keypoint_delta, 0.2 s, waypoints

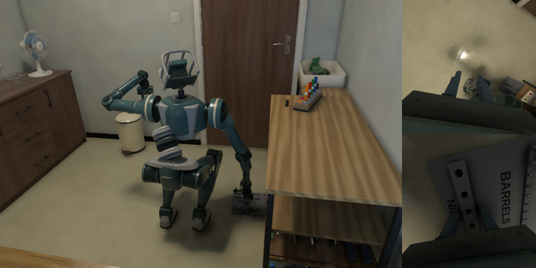R 262 1458 1657, 3 100 -1, 15 0 99, 46. L -432 749 2021, 0 100 9, 100 0 6, 36. Base. Camera 1486, -2 45 89, 100 5 0

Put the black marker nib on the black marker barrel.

R500500500 L499500500501500500501500500 B497520500
